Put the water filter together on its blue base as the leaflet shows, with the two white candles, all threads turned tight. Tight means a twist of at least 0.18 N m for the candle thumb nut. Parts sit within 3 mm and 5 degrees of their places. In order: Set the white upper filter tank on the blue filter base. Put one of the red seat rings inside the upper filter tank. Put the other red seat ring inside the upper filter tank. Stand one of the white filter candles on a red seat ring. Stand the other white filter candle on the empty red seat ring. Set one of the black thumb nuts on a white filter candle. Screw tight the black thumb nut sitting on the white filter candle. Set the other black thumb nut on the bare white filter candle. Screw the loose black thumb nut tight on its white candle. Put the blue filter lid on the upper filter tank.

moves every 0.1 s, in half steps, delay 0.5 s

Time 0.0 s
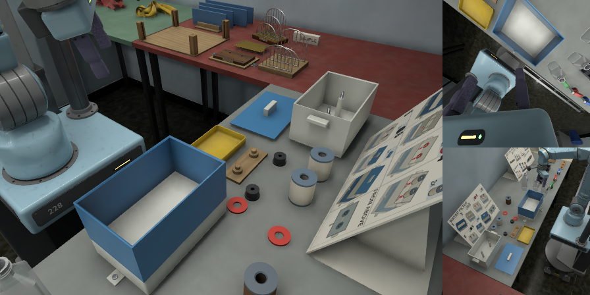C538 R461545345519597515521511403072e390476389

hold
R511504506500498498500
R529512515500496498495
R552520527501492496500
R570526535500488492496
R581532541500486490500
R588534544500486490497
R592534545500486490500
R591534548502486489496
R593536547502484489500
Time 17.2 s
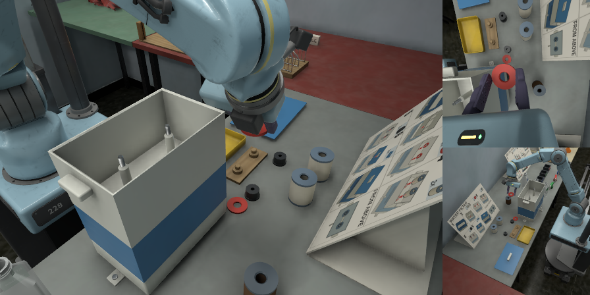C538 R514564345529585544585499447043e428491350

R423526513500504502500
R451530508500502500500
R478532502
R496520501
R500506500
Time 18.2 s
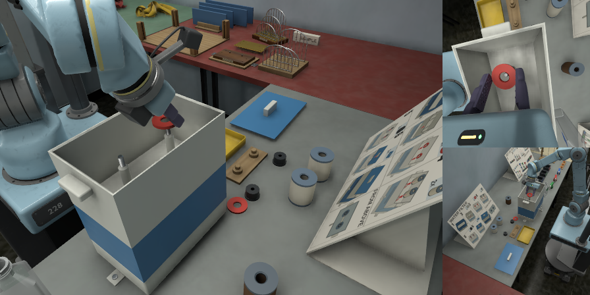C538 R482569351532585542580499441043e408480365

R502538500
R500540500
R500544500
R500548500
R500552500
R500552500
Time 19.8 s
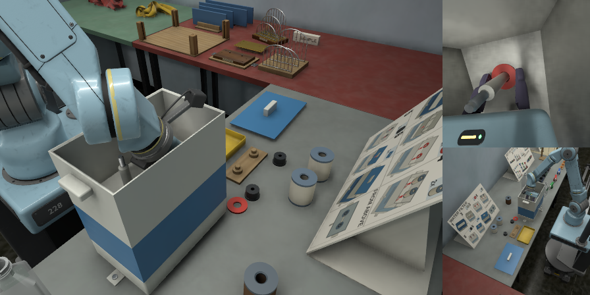C538 R482592351532585542580499441043e416487351

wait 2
R500496500
R502480498
R503458495
R504430497
R502408500
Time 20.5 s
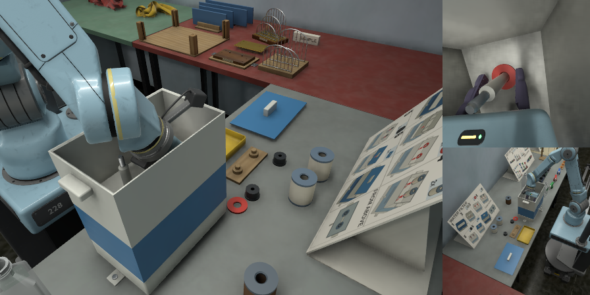C538 R482592351532585542580499441051e416487351

R505396505500494500500
R512400512500484500500
R534424530502464500500
R552452547504444499500
R561474553506434499500
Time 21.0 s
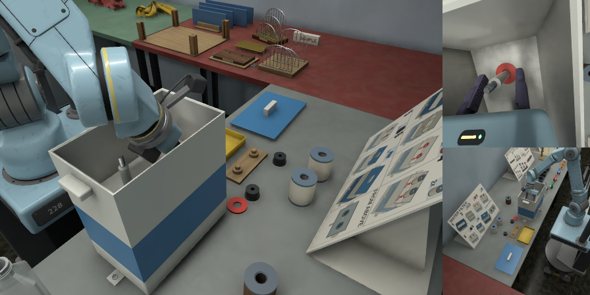C538 R483580350532585542580499441051e411482360

R559484554506430499500
R557494552506430499500
R552502547506432499500
R545512542506432501500
R539522535505432503500e589564466
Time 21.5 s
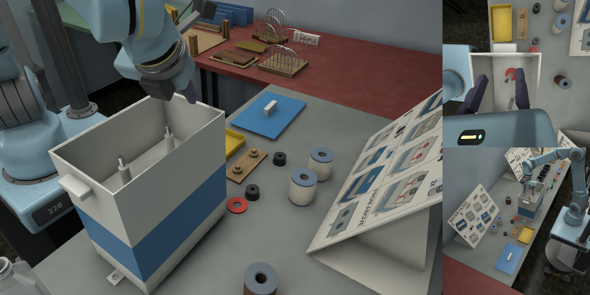C538 R491560358517584551595499469051e415483360

R534536530505432503500
R527546525504434501500
R520558519505432503500
R514568511503432504500
R511578506503432504500
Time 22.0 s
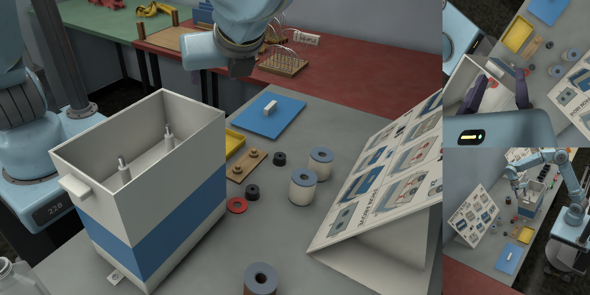C538 R505560371481581555594500534051e438498349

R507580505501432504503
R504582499501432504500
R501580494501432504500
R496580489499432504500
R493580487499432504500e534534526
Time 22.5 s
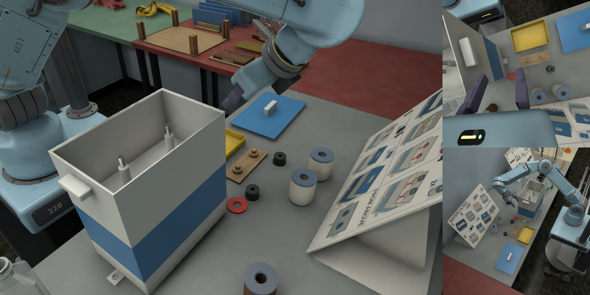C538 R511575376448578535555499584051e460516350

R491578483499432504500e526530519
R486576480497432505500e520522517
R484574481497434505500
R484568479498440502500
R486554482498454502500
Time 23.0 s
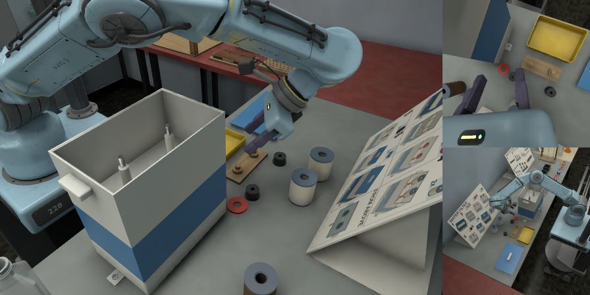C538 R511598375435576496493500600054e472528357

R492534489498470500500
R497516496498484500500
R498504498
hold
hold
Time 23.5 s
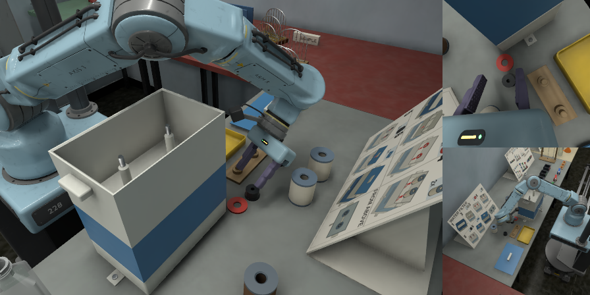C538 R507618370446573458438499579054e476532360

R493510493
R485522487
R480528481
R482528481502500500495e497514472
R486524482e497514474
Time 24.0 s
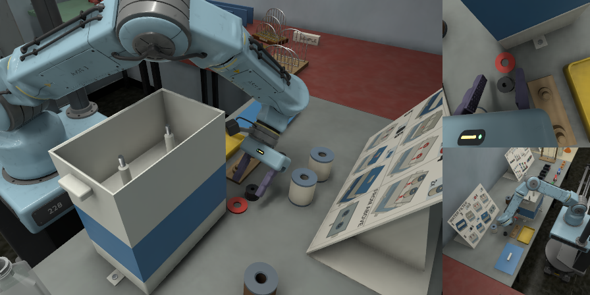C538 R506621369450572452430500572054e477533361

R491518483
hold
R499502496
hold
R500500500500500500492
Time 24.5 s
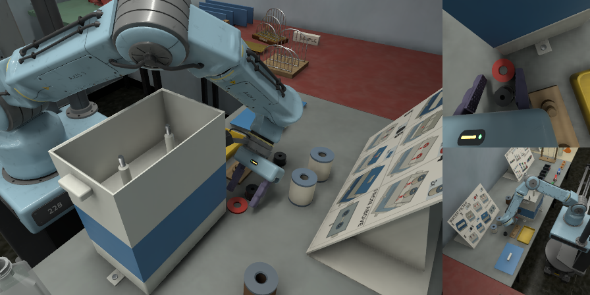C538 R502627365450572453431499572050e476536355

hold
hold
R500500500500500500494
hold
hold
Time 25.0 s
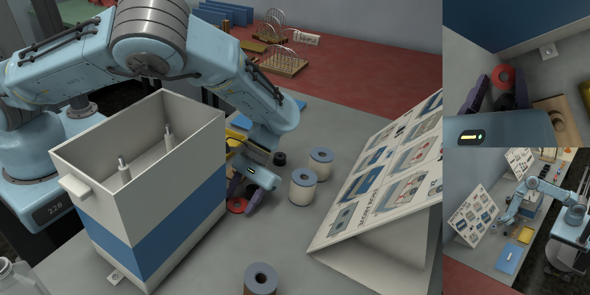C538 R501628363450572452431500572047e476536355

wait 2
R504480497
R507456495
R510428498
R515410501500498500500e473444518
R515396505500496500500e470440522
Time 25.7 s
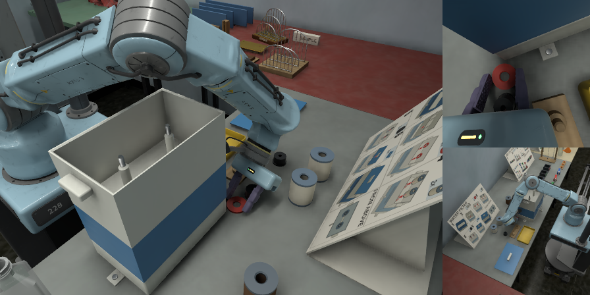C538 R501628363450572452431500572043e476536355

R514394508498496500500e469440528
R514394509498496500500e470442532
R516394509500496500500e470446534
R514394508500496502500e470450536
R511394506500496502500e468454537
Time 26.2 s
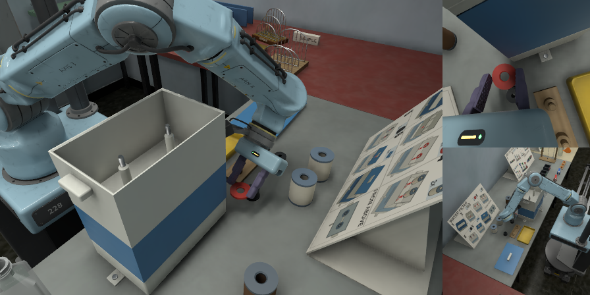C538 R504611363451573452430500571043e470523358

R502394502500494500500e461452532
R486398492498494500500e452448524
R457418476498494500500
R433442460500494500500
R415470451500494500500
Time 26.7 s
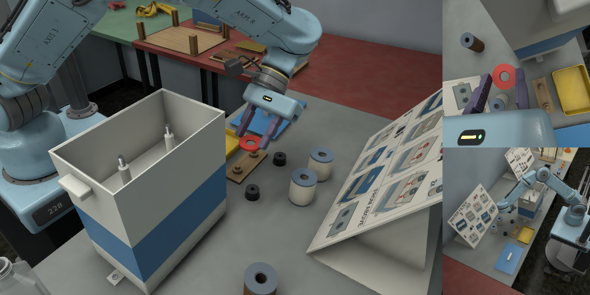C538 R508582365453572450427500568043e461508368

R409494450500496500500
R408506449500496500500
R407510449500496500500e418462489
R405510449500496500500
R407510449500496500500
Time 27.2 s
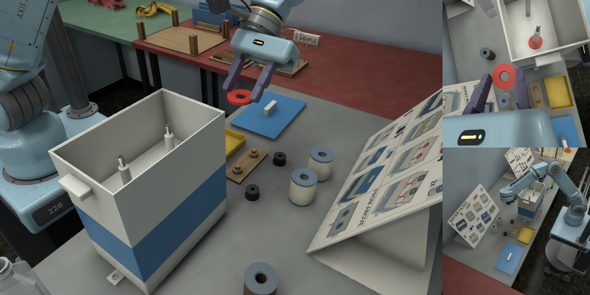C538 R498560359456573447423501564043e443493369

R411512452500496500500
R423518458
R452526473500498500500
R479530488
R495522495
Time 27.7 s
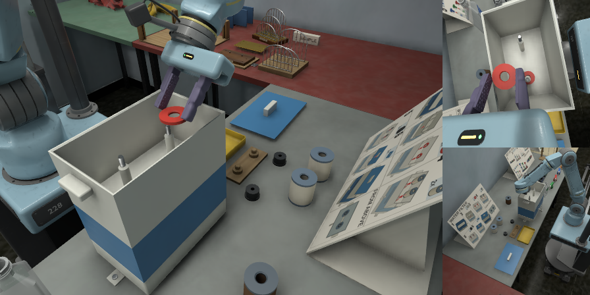C538 R472562345458572445420501561043e421483368

hold
hold
hold
hold
R500514500
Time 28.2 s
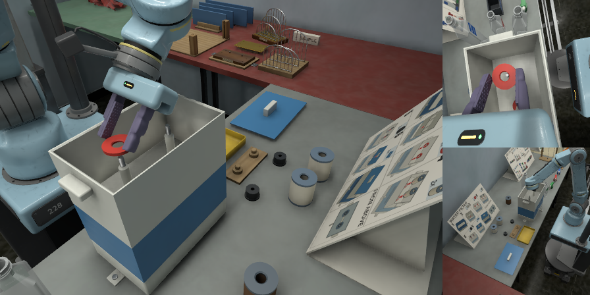C538 R458568337460572444419500559043e414481369

R502528500502500500500
R502534500
R500534500
R500534500506500497500
R500534498511500492500
R498536498518500486500e490502478
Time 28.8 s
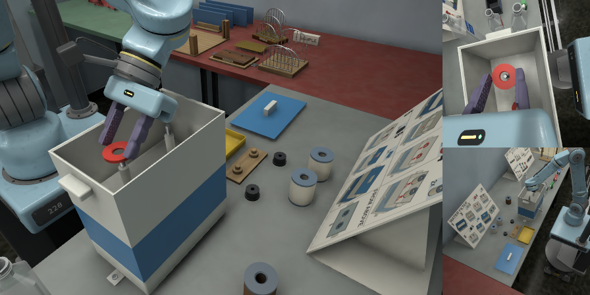C538 R458572337460573444419500559043e416482368

R500538500521500484500e483502477
R500538500518500486500
R500538500511500492500
R500534500506500497500
R500526500
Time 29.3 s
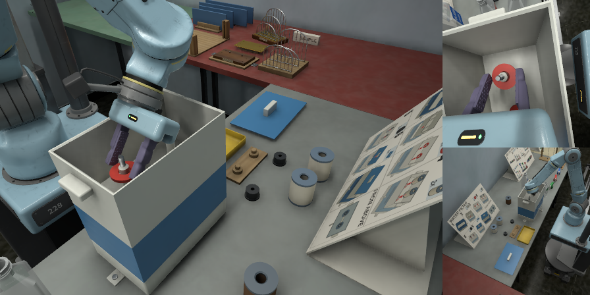C538 R458581337464579451419500559043e418483362

R500514500
hold
hold
hold
R500500502500500500510
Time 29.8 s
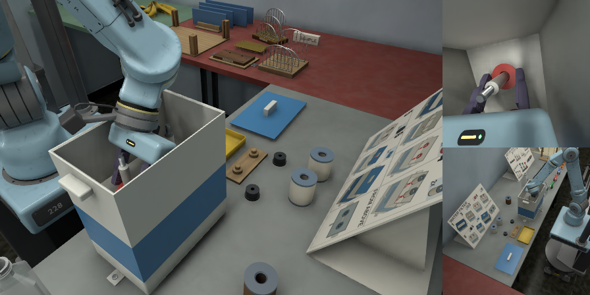C538 R458591337469586458419500559043e419486357

R500500502500500500508
R500500500
hold
R498490500
R496470503
R496444503
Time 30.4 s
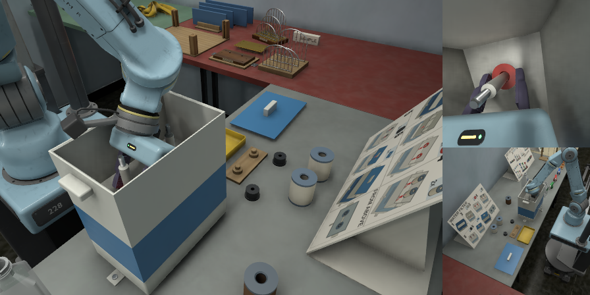C538 R458591337469586458419500559049e420486356

R498420500
R504404501500498500500
R511400504500496500500
R535418514498488500500
R568452525496478503500
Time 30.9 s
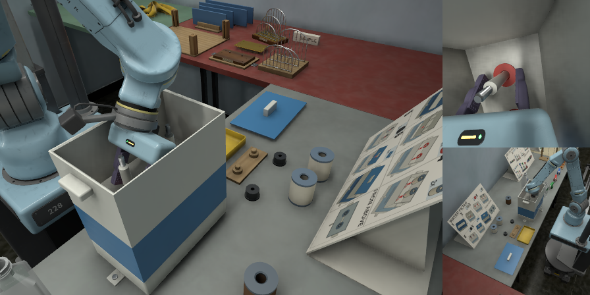C538 R457587337469586458419500559051e415483361

R594480533496468503503
R603496535498466502500
R603498537496466503500e566526461
R605502537496464501500
R601502537496464499500
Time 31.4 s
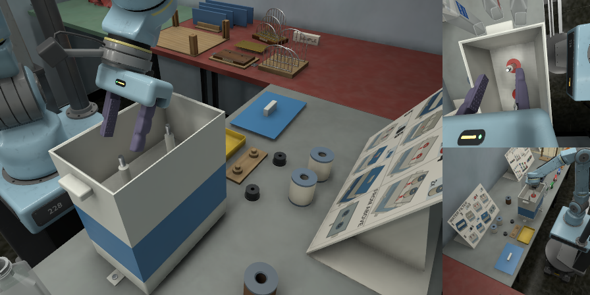C538 R463563339473585455415501553051e408479373

R603504539496464501500
R599514538496466501503
R594528535498464498500
R588542534498462498503
R581560529496462499500e567544487
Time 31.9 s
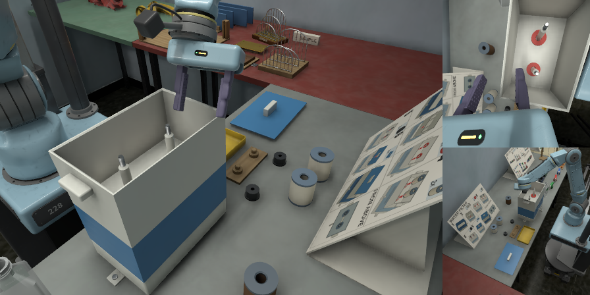C538 R490562349487583446403500523054e425485365

R572574527496464499500
R561586523498464498500
R549594519498464498500
R535600514498462498500e545548479
R524602510497462496503e538546476
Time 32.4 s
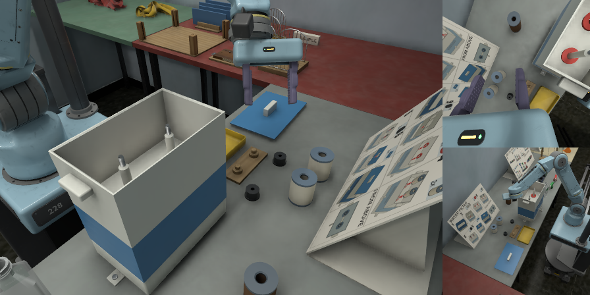C538 R516569359506581442401500490058e444496363

R513598504497466496500e532544477
R505584503498472498500e527538481
R500562500500480498500
R500534500500488498500
R500514500
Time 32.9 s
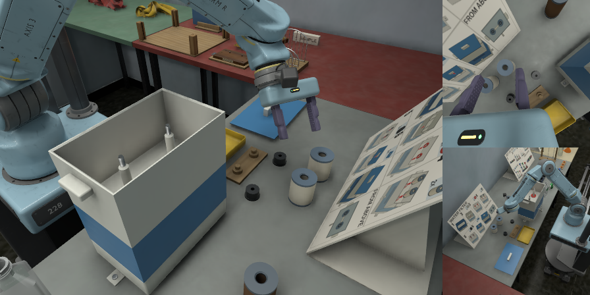C538 R530594364526579445410500457058e458509359

hold
hold
hold
R504510491
R509522484
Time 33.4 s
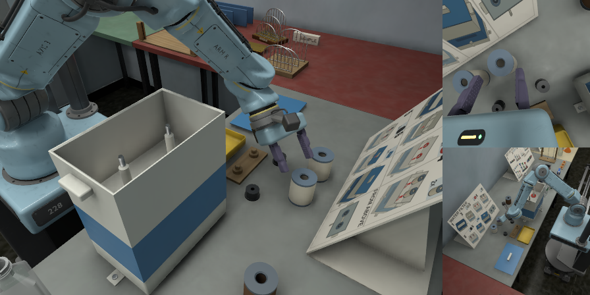C538 R531610365538578450420501440061e463515356

R514530479502500500500
R515530483502500500496
R516526487
R515520491
R509512494
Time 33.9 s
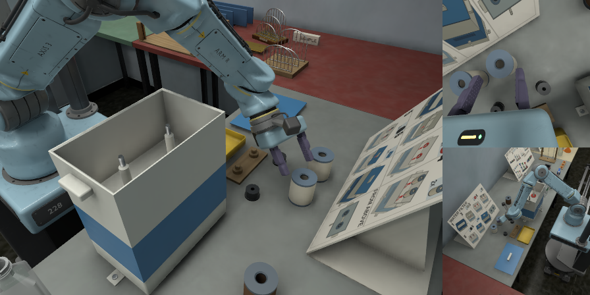C538 R532613363538578450420501441061e464517355

hold
hold
R498500502500500498490
hold
R500500500
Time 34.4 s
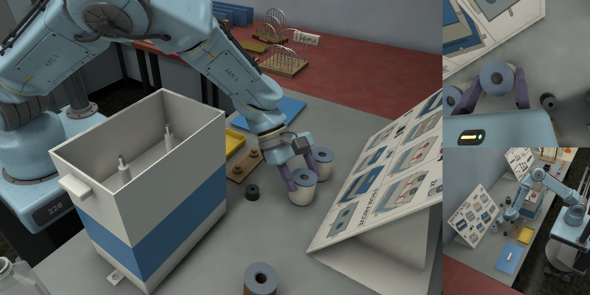C538 R536619360538578450419501441057e467522353

hold
hold
hold
R500500500500500500490
hold
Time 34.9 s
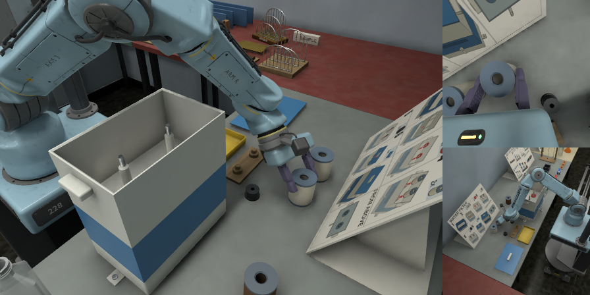C538 R536619360538578450420502441051e467522353

hold
hold
hold
hold
R500478500
R498454498500502502500e480474500
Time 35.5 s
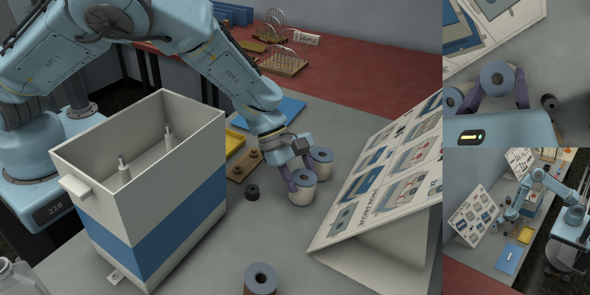C538 R536619360538578450420502441051e467522353

R487428494500510500500e468456502
R471412489500520500500e457444510
R461402487500528500500e450438516
R454402484500532500500e449440518
R454400484500534500500e447442522
R452400485500534500500e448446524
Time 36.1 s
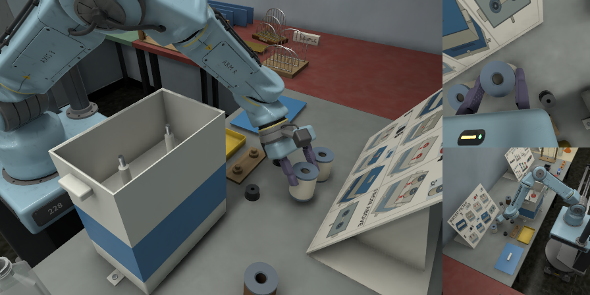C538 R535610359536578449418501443051e463517353

R452400485500534502500e448450524
R453400487498534502500e450454526
R450402485498536500500e450458526
R444408482500536500500
R435418480500538500500
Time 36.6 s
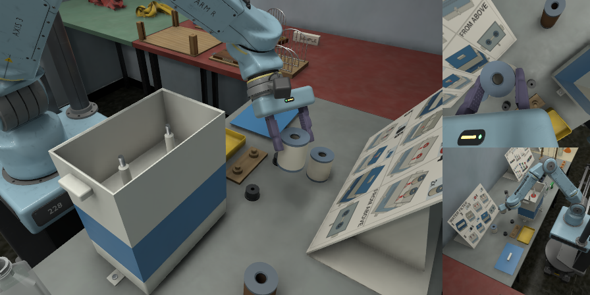C538 R523583355521578441405501469051e448500358

R424430478500538500500
R413448474500538502500
R402466470500538502500
R399486471498538500500
R394500470498536500500
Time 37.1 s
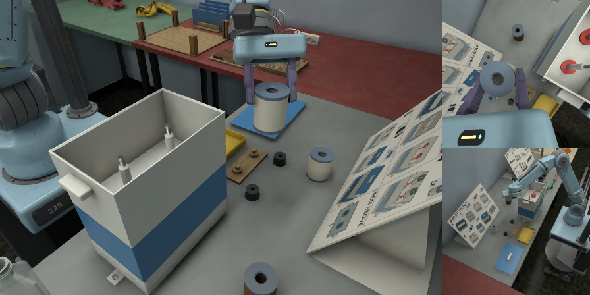C538 R508558351500578438400501501051e434489365

R392508470500536500500
R392512470500536500500
R397516473500532502500
R410522475500528502500
R440528483500518500500
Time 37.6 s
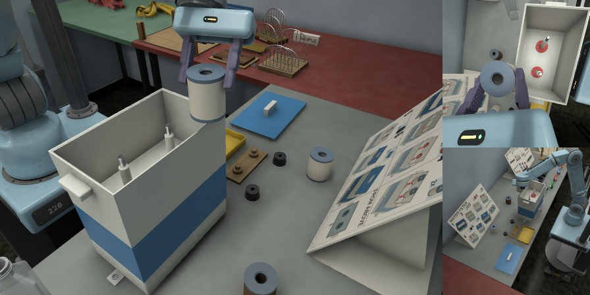C538 R482551344479578441406500534051e417481372

R474530493500508500500
R494520499
hold
R500500500
hold
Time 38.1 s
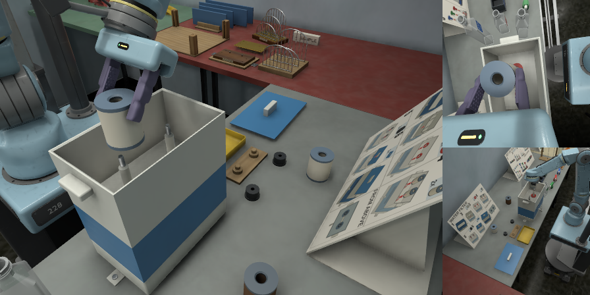C538 R458556337464578449419500558051e406477378

R500502500
R500514502498500498500
R500526502
R500534502498500500500
R500540502
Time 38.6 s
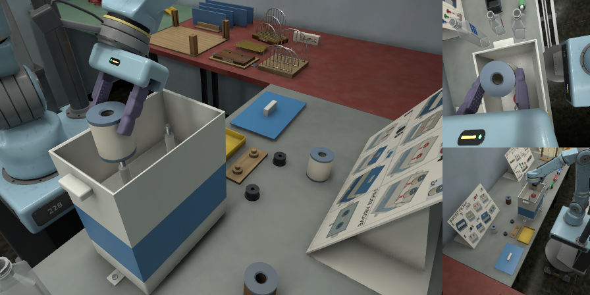C538 R457559337463578450419499559051e407478377

R502544500e521510470
R500548500e522512465
R500552500
R500550502
R500542500
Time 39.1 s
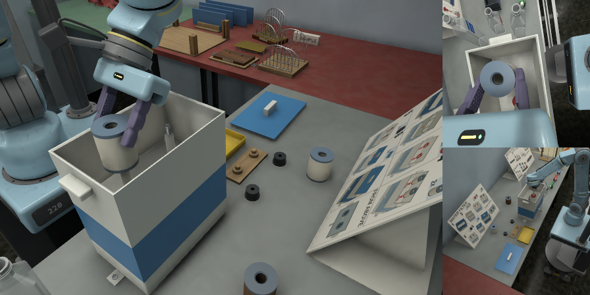C538 R457566337463578449419500559051e410479373

R500530500
R500514502
R500504502
hold
hold
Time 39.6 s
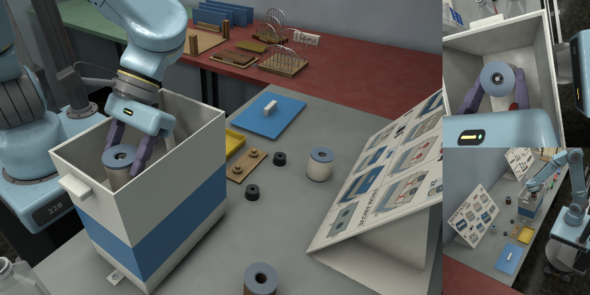C538 R457579337463578449419500559051e417483365

R500500500500500500510
R500500500500500500508
hold
hold
R500496500
R498480500
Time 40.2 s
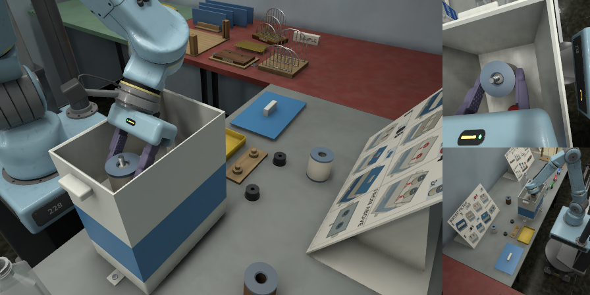C538 R457581337463578449419500559051e419483363

R496458503
R501430504500504500500
R513414506500512500500
R544432516500532500500
R573462529500554500500
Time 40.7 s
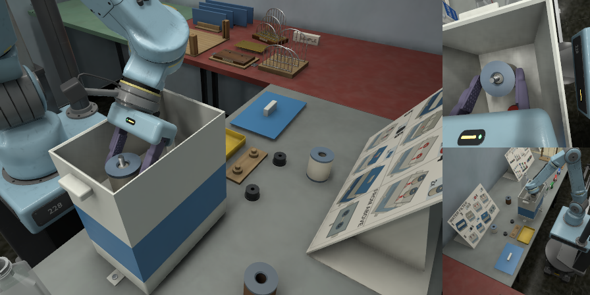C538 R457580337463578449419500559059e417483365

R590486533500564502500
R593498539500568502500
R595504539500570500500
R597506538500570500500
R595504539500568502500e590566472
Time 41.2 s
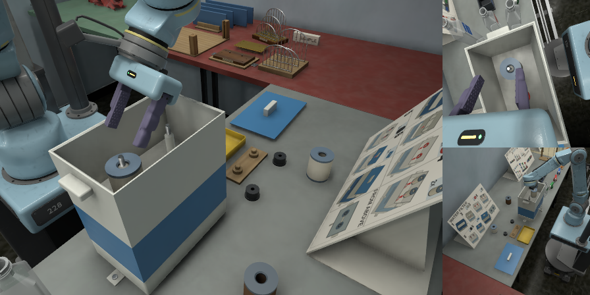C538 R465562341453578459435501576059e418482367

R595506539500570502500e585570477
R595514537500570500500e576570483
R593522537500568500500
R588532536500568500500
R586540534500570500500
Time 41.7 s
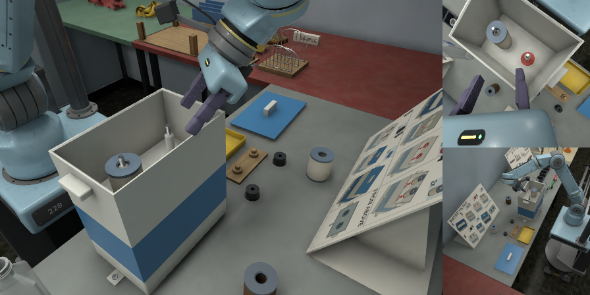C538 R491562351437578496493500600059e445498357

R583550531500570500500
R581558529502570500503
R577568528502570500500
R574574524500570500500
R576580524500570500500
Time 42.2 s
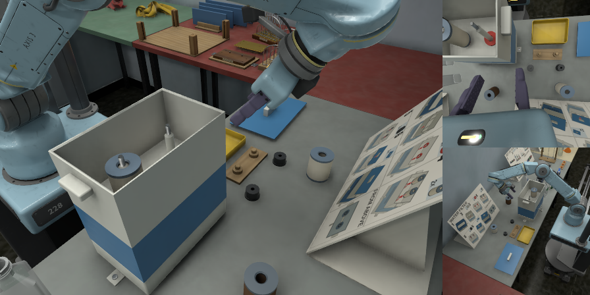C538 R515568361447578534554500584059e462515354

R574580522500570500500
R574582522500572500500
R573580520500570500500
R571576519500568500500e513518506
R562570516498562500500
